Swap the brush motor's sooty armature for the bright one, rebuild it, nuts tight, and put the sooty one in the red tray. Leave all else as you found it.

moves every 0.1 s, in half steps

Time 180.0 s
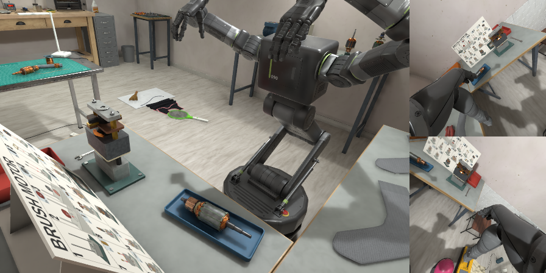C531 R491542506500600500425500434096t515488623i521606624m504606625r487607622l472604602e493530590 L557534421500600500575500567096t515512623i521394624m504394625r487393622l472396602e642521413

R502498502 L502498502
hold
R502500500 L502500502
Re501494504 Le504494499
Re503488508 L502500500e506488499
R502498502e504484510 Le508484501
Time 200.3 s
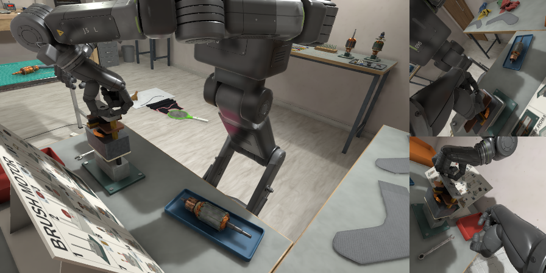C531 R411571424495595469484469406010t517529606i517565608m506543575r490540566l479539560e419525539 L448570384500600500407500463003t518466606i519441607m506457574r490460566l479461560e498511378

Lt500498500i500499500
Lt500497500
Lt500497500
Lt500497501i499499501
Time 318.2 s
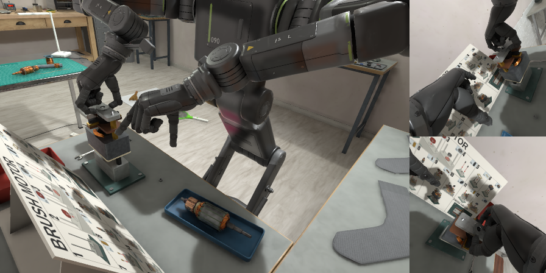C531 R439572393499600500429500429020t516521607i517569608m507543574r490540565l479539559e410512474 L473570364469595494593531517072t515513623i515395624m506457574r490460566l479461559e576501338

Ri501496498m500500497r500500497l501501497
Rt501506499i501494499m500500497r500500497l501501497
Rt501506499i501494499m500500497r500500497
Rm500500497r500500497l500500498
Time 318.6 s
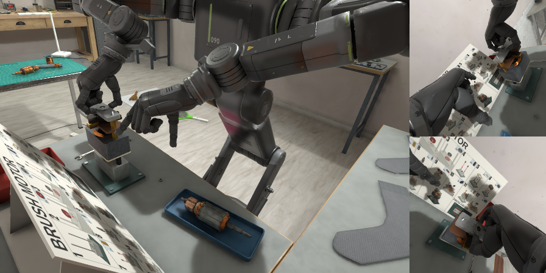C531 R439572393499600500429500429018t516523606i517568607m507543570r490540561l479540555e410512474 L473570364469595494593531517072t515513623i515395624m506457574r490460566l479461559e576501338

Rm500500497r500500497l500500498
Rm500500497l500500498
Ri501493498m500500497r500501497l500501498
hold
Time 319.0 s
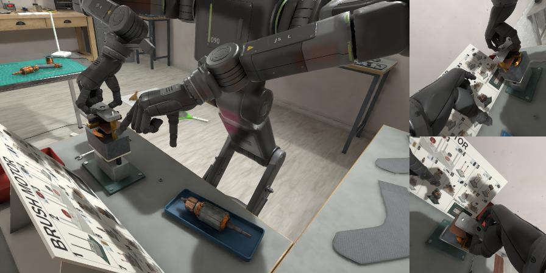C531 R439572393499600500429500429017t517523607i517568607m507543566r490540558l479540553e410512474 L473570364469595494593531517072t515513623i515395624m506457574r490460566l479461559e576501338

Rm500501497l500501498
Rr499501499
Lt500493502i500502501
R500490502e500486500 Lt500487502i500507502
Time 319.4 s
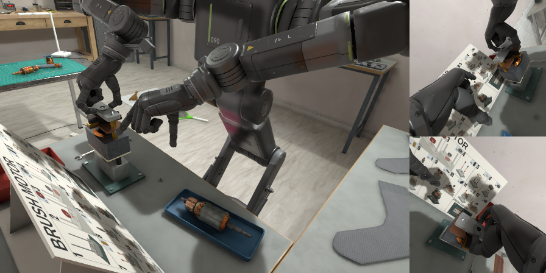C531 R439572393499600500429500429018t517523607i517568608m507544563r490542557l478541551e410512474 L473570364469595494593531517071t515511623i515395624m506457574r490460566l479461559e576501338

R502480502m500501499r500502499l500501500 Lt500484501i500512501
R502472502 Lt500488500i500512501
R500470502 Lt500491500i500510500
R499462508500498500500 Lt500489500i500511500
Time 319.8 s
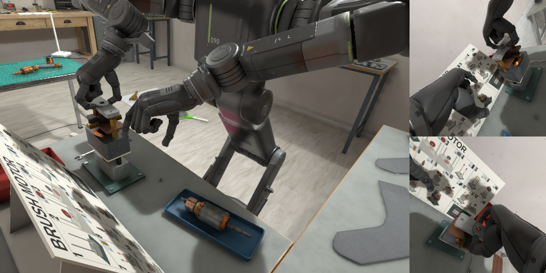C531 R439569393499600500429500429018t517523607i517568608m507545562r490543556l478542551e410508474 L473570364469595494593531517048t515496624i515408626m506457574r490460566l479461559e576501338

R499456516500496498500 Lt500486500i500510500
R489466546500486498500 Lt500488500i500510500
R479484582500476500500 Lt500491500i500511500
R469498612500470500500e483506650 Lt500491500i500512500
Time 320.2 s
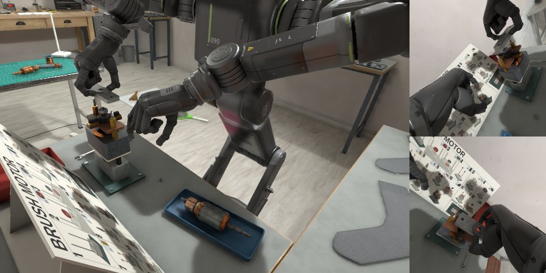C531 R437562400500600500436500423018t517523607i517568608m507545562r490543556l478542551e408506485 L473570363469595494593531517026t515481625i515423626m506457574r490460566l479461559e576501338

R467502625500468500500e498508666 Lt500500499i500503499
R467502623500466500500e515512674 Lt500494498i500508498m500500498r500500498l500500499
R468502620500466500500 Lt500498500i500503500m500500501r499500500l500501500
R470504620500466500500 Lt500498500i500503500m500499500
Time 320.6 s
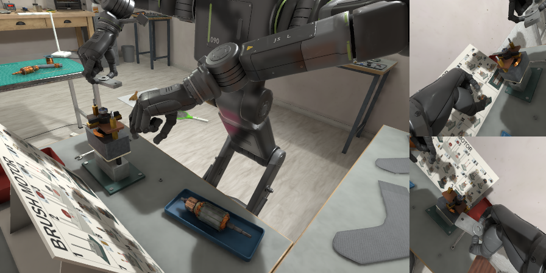C531 R430563424500600500455500411018t517523607i517568608m507545562r490543556l478542551e410509519 L473570364469595494593531517016t515475624i516432625m506457573r490460565l479461559e576501338

R470508618500468500500 Lt500496499i500505499m500499499r500500499l500500499
R474532603500472500500 Lt500499500i500501500m500500501r500500501l500500501
R480562576500478500500 Lt500498500i500502500m500500501r501500500l500499500
R489588544502486500500 Lt500503501i500497501r500500501l500500501
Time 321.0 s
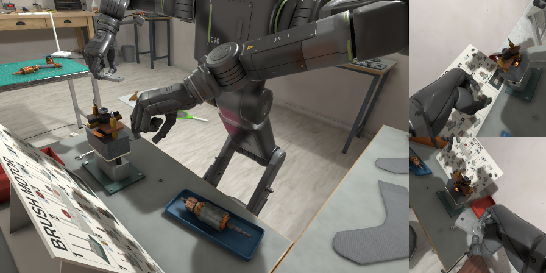C531 R425569444500600499472499404018t517523607i517568608m507545562r490543556l478542551e423515546 L473570364469595494593531517013t515473624i516433625m506457574r490460566l479461559e576501338

R495602517 Lt500500501i500501500
R498608502 L490490504501498496500t500501500i500499500
R500608498 L478480512504496489500i499500500
R500608498e474514466 L460462527505496479500
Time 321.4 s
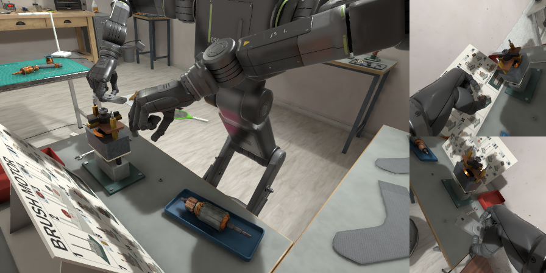C531 R425590446500600500475500403018t517523607i517568608m507545562r490543556l478542551e422518544 L471568365472596495594528519015t515474624i516433625m506456574r490460566l478461559e572498339

R500606500 L447450535505494471500
R500602500 L434444545505492467500e391406542
R500600502 L429448552507492468500e389424552
R502580500 L430470560506494475500e392452549
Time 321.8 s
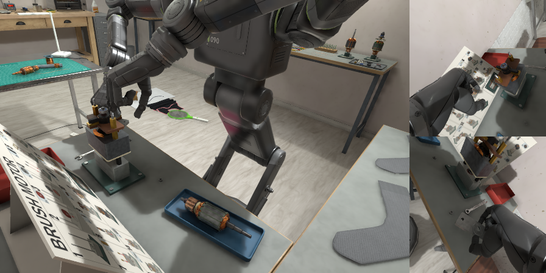C531 R424611446500600500475500403018t517523607i517568608m507545562r490543556l478542551e417522536 L460559373492600498597508524015t515474624i515432625m506456574r490460566l478461559e552481346

R504558499 L434492559504496485500e400474546
R502534500 L451512550503498491500
R502520500 L467516536
L483510521
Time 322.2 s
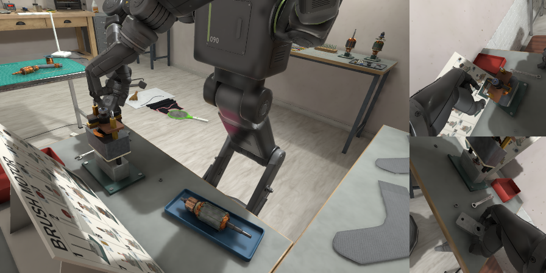C531 R424620447500600500475500403018t517523607i517568608m507545562r490543556l478542551e416527533 L449560383501600500597499525015t515474624i515432625m506456574r490460566l478461559e536478353

R504500497 L495504507500500502500
hold
hold
hold
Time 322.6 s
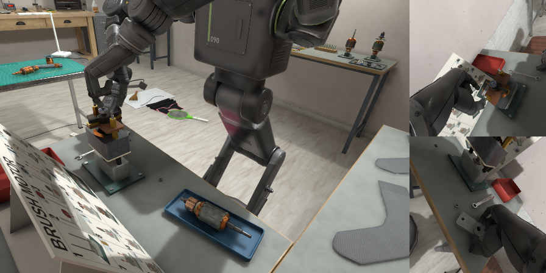C531 R425620446500600500475500403018t517523607i517568608m507545562r490543556l478542551e416527532 L448560384500600500597500525015t515474624i515432625m506456574r490460566l478461559e534479354

hold
hold
L504498497
Rt499506497
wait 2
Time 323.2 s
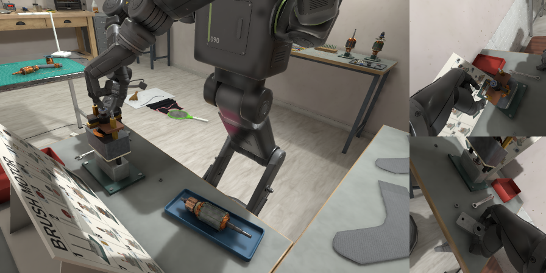C531 R425621446500600500475500403018t517524607i517568608m507545562r490543556l478542551e416527532 L448560384500600500597500525015t515474624i515432625m506456574r490460566l478461559e535479353

hold
hold
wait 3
Rt500505498i501494498 L504516499500494500500
R502500500t500502499i501497499 L504534499500490500500
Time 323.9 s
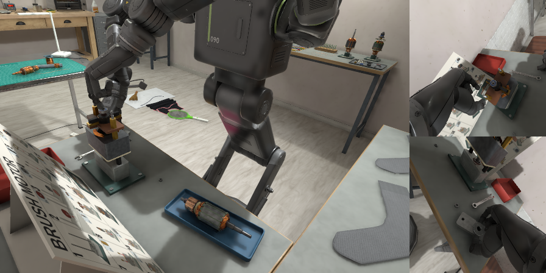C531 R425621446500600500475500403018t517524607i517568608m507545562r490543556l478542551e416527532 L448562384500600500596500527015t515474624i515432625m506456574r490460566l478461559e534479353

Rt500499500i500500501 L504546499500488500500
R502496500i500501500 L504544499500488500500e478524501
R502482500t500498500i500502500 L504536499e482518503
R502462500t500497500i500502499 L502524500
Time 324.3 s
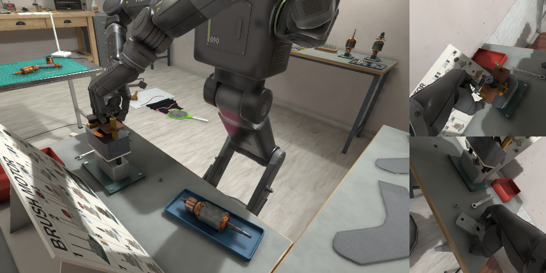C531 R424620447500600500475500403020t517522607i517570608m507545562r490543556l478542551e416526533 L448570384500600500594500533015t515474624i515432625m506456574r490460566l478461559e530484353

R502442498t499496500i499504500 L502510500
R499430494498500500500t499494501i499507500m500499505r500498503l501498503 L504502499
R491420483492498501500t499496500m500499506r500499503l500499503
R481412471486496504500m500500506r500498506l500499504
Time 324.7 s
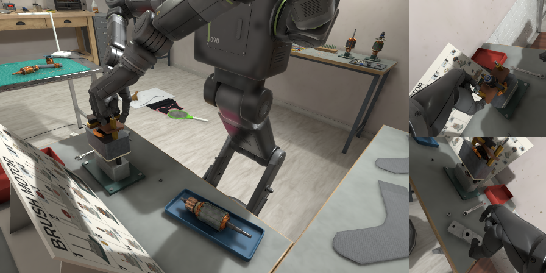C531 R423605444499600497475497403029t516516607i517577608m507544567r490542559l478541554e418522537 L448572384500600500594500533015t515474624i515432625m506456574r490460566l478461559e530485353

R475406457483494505500m500500506r500499504l500499502
R470404452479494505500i499501500m500500505l501497504
R470402450478494503500m499499505r500500502l501498503
R470406450479494505500r500500502l501500504
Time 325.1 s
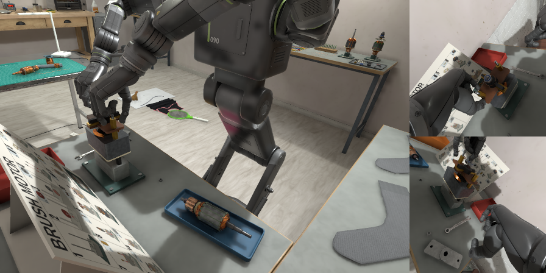C531 R417587435497599483479483404030t516516607i516578608m506544573r490541563l479538558e419518540 L448572384500600500594500533015t515474624i515432625m506456574r490460566l478461559e530485353

R472410452479494505500r500500502l500500502
R473416456481494505500r500500502l500500501e495482495
R478430465484496503500
R486450474488496502500r500500502
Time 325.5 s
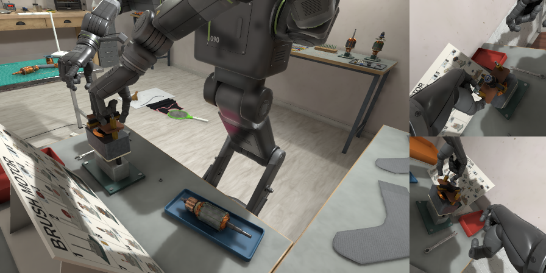C531 R412572426495596471483471406030t516516607i516578608m506544574r490541565l479539559e419515539 L448571384500600500594500534015t515474624i515432625m506456574r490460566l478461559e530485353

R494474487
R499488494
R502496500
hold
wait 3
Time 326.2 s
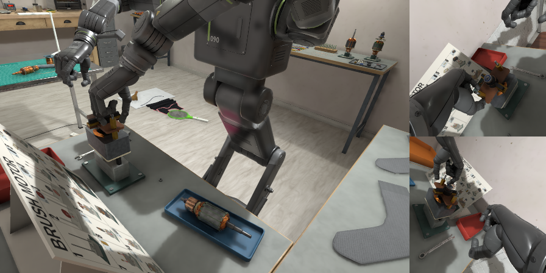C531 R411570425495595469484469406030t516516607i516578608m506544574r490541566l479539559e418514539 L448572384500600500594500533015t515474624i515432625m506456574r490460566l478461559e530485353

R504498499
R506498499
hold
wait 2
Lt500497500i500505500
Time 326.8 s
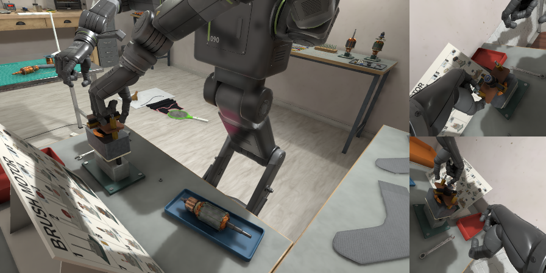C531 R411570425495595469484469406030t516516607i516578608m506544574r490541566l479539559e418515539 L448572384500600500594500533015t515474624i515432625m506456574r490460566l478461559e530485353

hold
Lt500497500i501505500
Lt500497500i501505500
Li501505500
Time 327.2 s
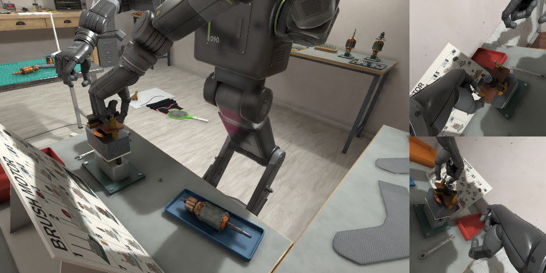C531 R411570425495595469484469406030t516516607i516578608m506544574r490541566l479539559e418515539 L448572384500600500594500533008t515470624i516439625m506456574r490460566l478461559e530485353

Lt499497500i500505500
Lt499497500i500505500
Lt500497501i500501500
Lt500497501
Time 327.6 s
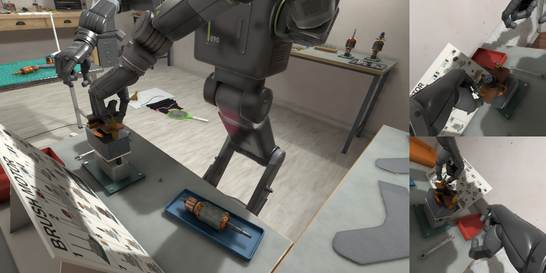C531 R411570425495595469484469406030t516516607i516578608m506544574r490541566l479539559e418515539 L448571384500600500594500533004t515468625i516442626m506456574r490460566l478461559e530485353

Lt501500500i501504499
Lt501496498i501509498m500500498r500500499l501500499
Lt501494497i502510497m500500497r500500497l501500497
R502498500 Lt500493498i501510497m500500497
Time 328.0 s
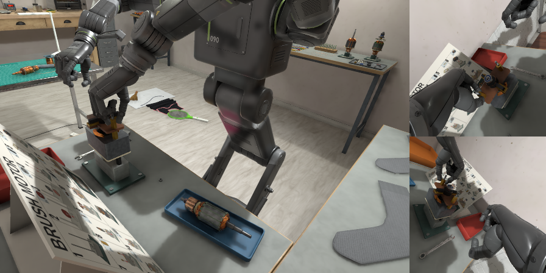C531 R411570425495595469484469406030t516516607i516578608m506544574r490541566l479539559e418515539 L448572384500600500594500533003t515467624i516443626m506456572r490460564l479461558e530485353

Lm500500497r500500497
Lm500500497r500500497l501500498
Lm500500497l501500498
Lm500500497r500500497l500500498
hold
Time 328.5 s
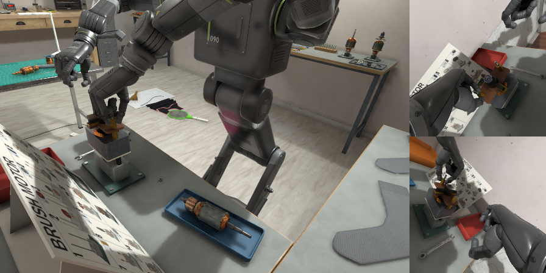C531 R411570425495595469484469406030t516516607i516578608m506544574r490541566l479539559e418515538 L448572384500600500594500533002t515467624i516443626m507456568r490460560l479461555e530485353

Rt501498504i499503505 Lm500500497r500499498l500499498
Rt504491512i499511513
Rt500482516i499521515
Rt497476512i500522510 Lr500499499l500499499
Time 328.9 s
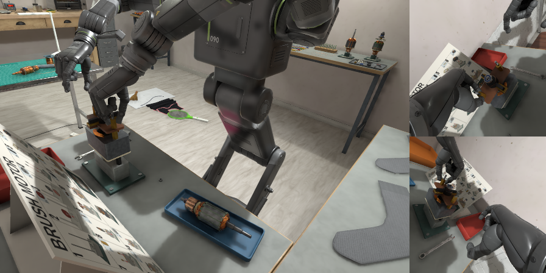C531 R411570425495595469484469406052t517503622i514596623m506544574r490541566l479539559e418515538 L448572384500600500594500533003t515467624i516443626m507456565r490459559l479460553e530485353

Rt499482505i501514503
Rt499489500i501506500
Lm500499499r499499499
hold
Rt500503501i500498501 L504496501
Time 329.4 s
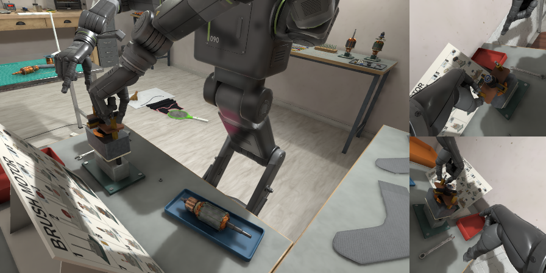C531 R411570425495595469484469406071t515488623i515605624m506544574r490541566l479539559e418515538 L448572384500600500594500533003t515467624i516443626m507455565r490458557l478459552e530485353

Rt500508501i500493501 L504488501
Rt500514501i500488501 L504478501
Rt500513500i500488500 L504470499
Rt500511500i500488500 L504468499
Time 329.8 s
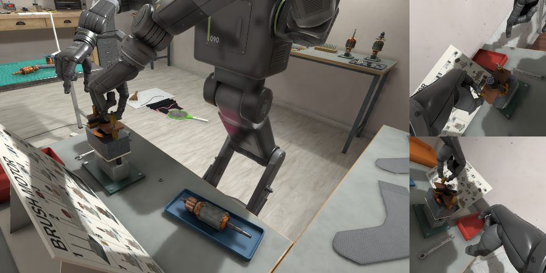C531 R411570425495595469484469406050t516503624i515591625m506544574r490541566l479539559e418515538 L448568384500600500594500534003t515467624i516443626m507455564r490458557l478459552e531483353

Rt500512500i500487500 L504460501
Rt500515500i500487500 L504452501500498500500
Rt500513500i500487500 L512444496500496500500
Rt500510500i500488500 L525446490500490500500e530464507
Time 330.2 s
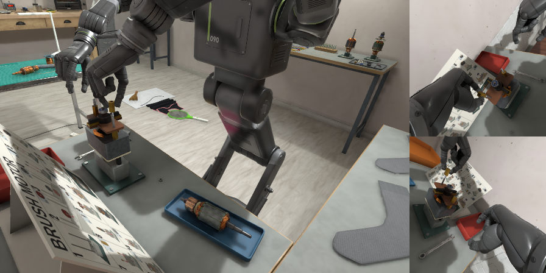C531 R411570425495595469484469406027t515518624i515575625m506544574r490541566l479539559e418515539 L449559383500600500594500535003t515467624i516444626m507455564r490458557l478459552e534479354

Rt500509500i500491500 L556468473500476500500e544468499
Ri500496500 L581500459500462500500
Rt500502500i500497500 L579542459500462500500
L558574471500472500500
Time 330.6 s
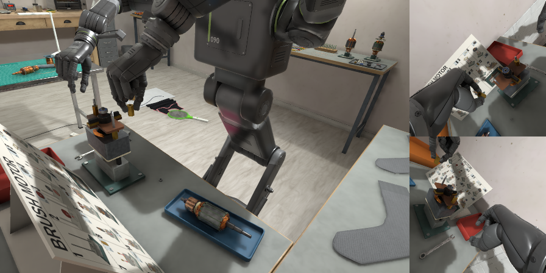C531 R411570425495595469484469406017t515524625i516569625m506543574r490541566l479539559e418515539 L462561377500600500584500555003t515467624i516444626m507455564r490458557l478459552e543476352

Rt500504499i500494499m500500499r500500498l500501499 L530598485500486500500e477554481
R502498498t500502500i500499500m501500500r500499500l501500500 L511604494e465564485
R508488489506502499500t500506499i500495499m500500499r500500499 L502608500e463576484
R520476473514504498500t499499500i499502500m500500501r500500501l500500501 L502608500e472600478
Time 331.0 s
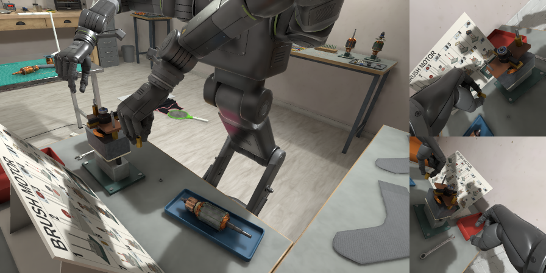C531 R411569424495595471484470406013t515527624i516566625m506543574r490540566l479539559e418515538 L465579376500600500582500558003t515467624i516444626m507455564r490458557l478459552e537488348

R533458452522506497500e465468431 L504606499e480606479
R543448439529506493500e458454403 L506608497e488612486
R552444429533508493500e461444381 L504604497e491608491
R557452426532508495500e469446369 L502596500
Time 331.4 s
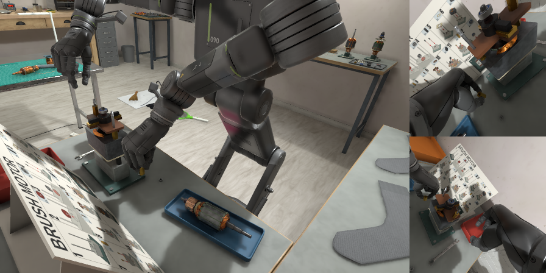C531 R419561414498599488479488403015t515526624i515568625m506543574r490540566l478539560e411507521 L465600375500600500582500558003t515467624i516444626m507455564r490458557l478459552e534509345

R562476429524506496500e480456376 L500574502
R561498436514502498500 L502552502e500556502
R551514453 L502532502e510548498
R535514468 L504518501e514534496
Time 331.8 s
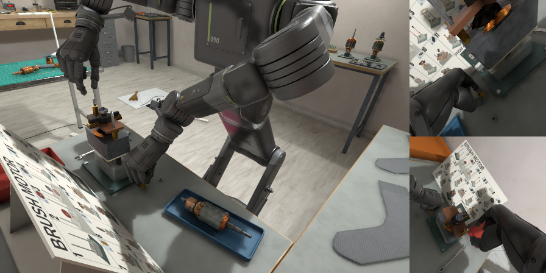C531 R430560401500600500476500403015t515526624i515568625m506543575r490540566l478539560e408501500 L465613375500600500582500558003t515467624i516444626m507455564r490458557l478459552e534521345

R522508482 Le506520499
L502500500
R502498500500500500500
hold
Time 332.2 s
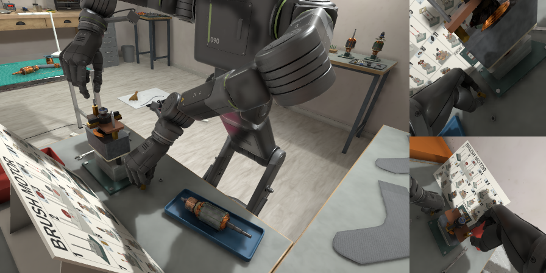C531 R432561400500600500476500403015t515526624i515568625m506543575r490540566l478539560e408501496 L465614375500600500582500558003t515467624i516444626m507455564r490458557l478459552e535523344

hold
hold
hold
Lt502492498i501507498
hold
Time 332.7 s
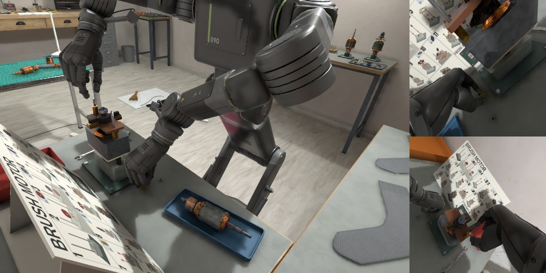C531 R432561400500600500476500403015t515526624i515568625m506543575r490540566l478539560e408501496 L465614375500600500582500558003t515467624i516444626m507455564r490458557l478459552e535523344

hold
R502516502 Lt501496499i501504499
R503532504 Lt499500500i500501500
R503544504 Lt500501500i500499500
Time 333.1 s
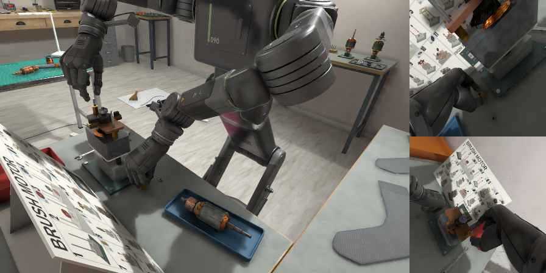C531 R432564400500600500476500403015t515526624i515568625m506543575r490540566l478539560e408503496 L465614375500600500582500558004t515468624i516443626m507455564r490458557l478459552e535523344

R503542504500498500500 L502496502t500502500i500499500
R502536502 L502480502t500502500i500498500
R502524502 L502462502t500503500i500497500
R502510502 L502444500t500507500i499490499m500501503r500500502l500500502
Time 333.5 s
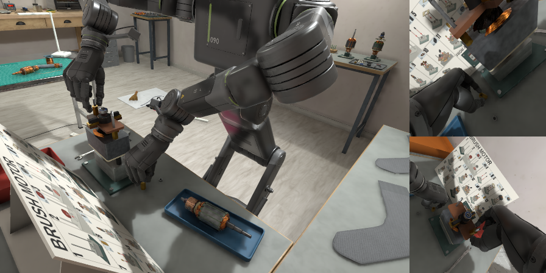C531 R432571400500600500477500403015t515526624i515568625m506543575r490540566l478539560e407507496 L465611375500600500581500558008t515471624i516441626m507455564r490458557l478459552e536521344

R502502502 L504432497498504502500t500506500m500501505l500500503e515452492
L512418488495514509500t500502500m500499504r500502506l500501503e540444484
L521408476493524517500m500500505l500501502e573438474
L530402469492534524500m500501504r500501504l500500502e601444474
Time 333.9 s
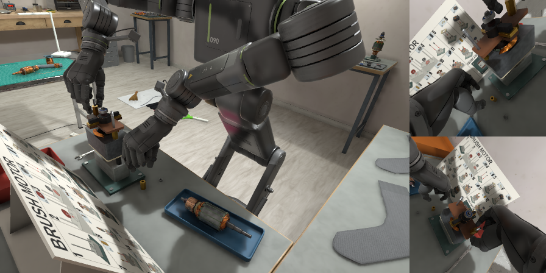C531 R432572401500600500477500403015t515526624i515568625m506543575r490540566l478539560e407507496 L466596373494600497586506551017t515475624i515432625m507455569r490460563l478460556e543511341

L531398465490538526500m500501504l500500502e618444477
L531402465490538526500r500500502
L529408467490536524500m499500502r500500502l501500502
L522426474493528519500
